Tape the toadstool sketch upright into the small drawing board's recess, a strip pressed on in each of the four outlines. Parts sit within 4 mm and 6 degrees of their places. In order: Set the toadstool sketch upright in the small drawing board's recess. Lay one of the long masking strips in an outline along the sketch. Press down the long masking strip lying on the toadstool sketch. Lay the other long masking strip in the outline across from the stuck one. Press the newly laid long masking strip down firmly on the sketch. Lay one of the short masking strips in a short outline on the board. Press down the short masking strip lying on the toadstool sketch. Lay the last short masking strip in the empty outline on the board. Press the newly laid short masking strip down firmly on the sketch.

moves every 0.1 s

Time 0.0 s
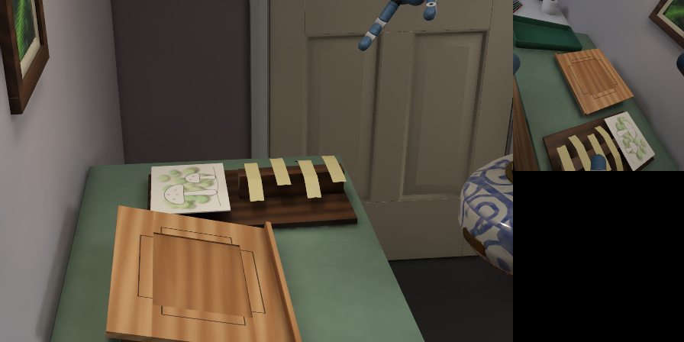C525 R552580575448526419416504555142t500418647i571541647m429541647e617518567

hold
Rt500498499i502501499m498501499
Rt500490495i509505495m491505495
Rt500481488i518510489m482510489
Rt500476482i521512484m479512484
Ri517510486m483510486
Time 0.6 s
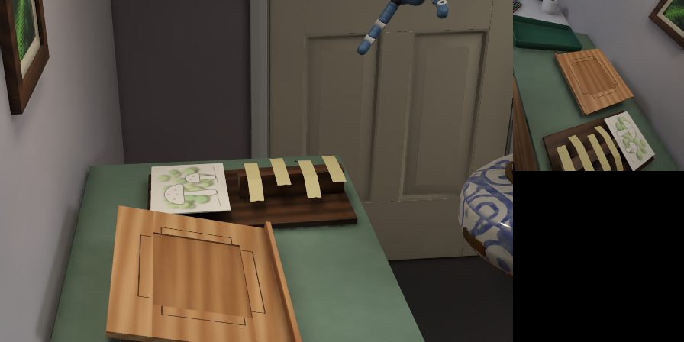C525 R552580575448526419416504555142t500396632i589551635m411551635e617518567

hold
hold
Rt500499499
Ri500500499m500500499
R497503501500500497500t500506505i494497504m506497504
R493508503500499493500t500512510i489494508m511494508
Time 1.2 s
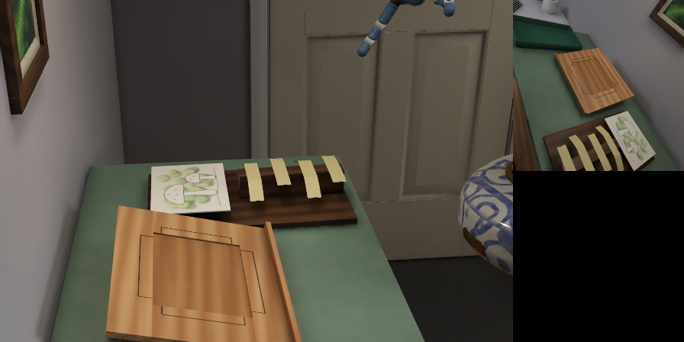C525 R551580575448527419416505555142t500392628i593554630m407554630e617518567

R484517506501498484500i489494508m511494508
R475526508503498475500t500506505i496497503m504497503
R466535509505499469500t500504503i498499501m502499501
R459541510507500465500t500501501i497498502m503498502
R454543509511503465500t500505502i491495505m509495505
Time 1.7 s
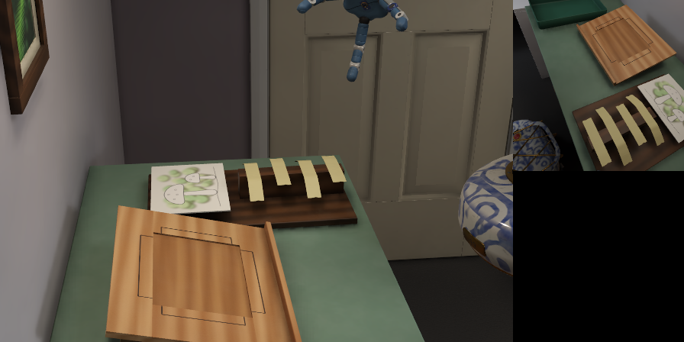C525 R537597579470551419426540553142t500404638i584549637m416549637e605525578

R452543506514505468500t500502501i497498502m503498502
R451540501517507472500t500506503i494497503m506497503
R449539498520508475500t500499500i502501500m499501500
R447537494522509479500t500503501i497498502m503498502
R446533490523510483500t500497498i504502498m496502498
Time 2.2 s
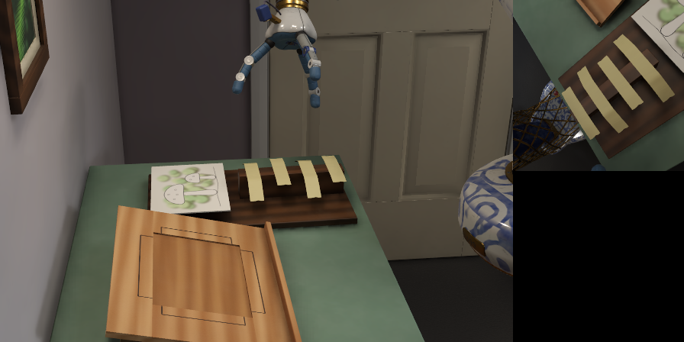C525 R513618580496579439456553573142t500407640i579546640m421546640e577537578

R445527485524511488500t500498499
R444521480525511491500t500497499
R446516476524510495500
R448514472523509499500
R454514472520507502500
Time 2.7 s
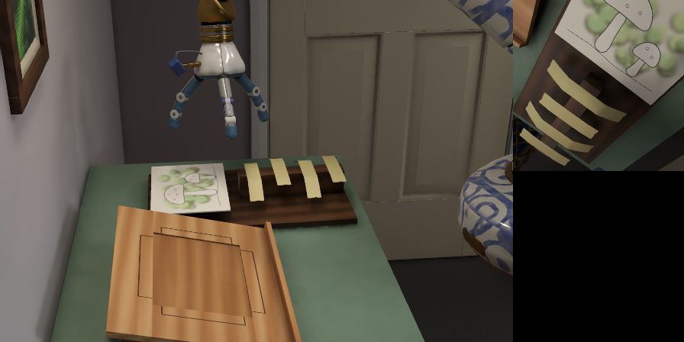C525 R482632570505598482482519596142t500405639i582547639m418547639e554548559

R462515475516506503500
R473513482511504503500
R484509487507502503500
R492505493504501502500
hold
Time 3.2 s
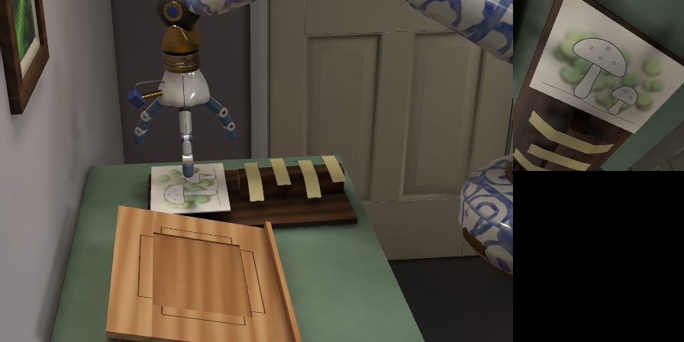C525 R469639561501600500488500599142t500405639i582547638m418547638e546555548

hold
hold
hold
hold
R500503501
R501508501
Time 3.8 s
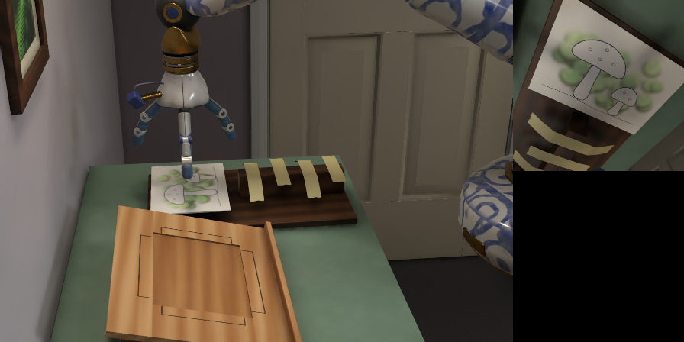C525 R469639561500600500488500599142t500405639i582547638m418547638e546556548

R501516501
R501522500
R501527500e498508505
R501528501
R501524501
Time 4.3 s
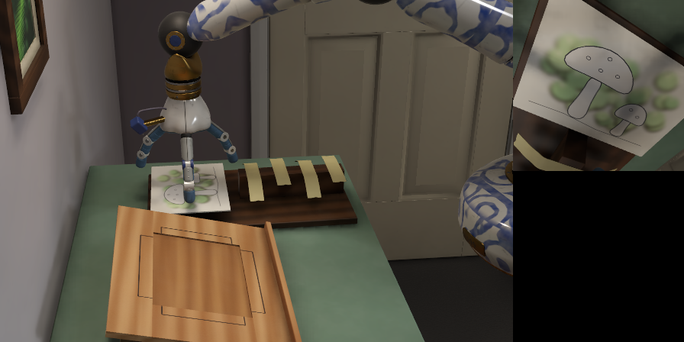C525 R469651562500600500488500599142t500405639i582547638m418547638e544560549

R500520500t500503502i498499502m501499502
R500512500t500504502m502499501
R500507500t500505503i496498503m504498503
R500503500t500505503i496498503m504498503
R500502500t500509506i492496506m508496506
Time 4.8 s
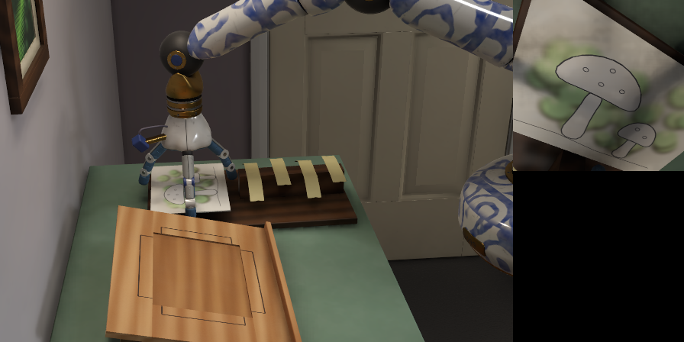C525 R469658562500600500488500599142t500410642i579546641m421546641e543563550

Rt500499500i498499502m501499501
Rt500501500i494496503m505497502
Rt500501500i495497502m504498502
Rt500504502
Rt500503502i500501500m498501499
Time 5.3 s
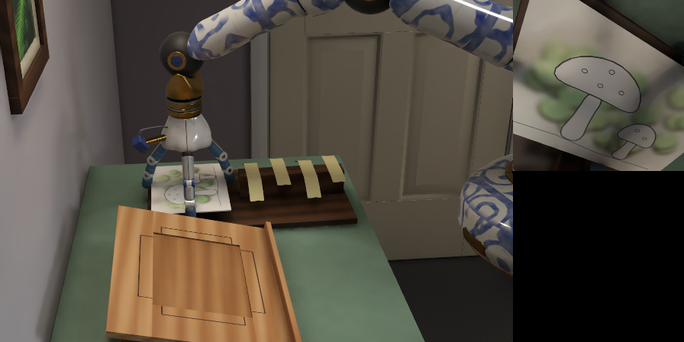C525 R469658562500600500488500599142t500415644i574542645m425543644e543563550

Rt500499500i499500501m501500501
Rt500502500i495498502m505498502
Rt500501500i494497502
Rt500504502i494496503m506497503
Rt500504502i494497503
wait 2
R500498500t500503501i494498502
R500494500
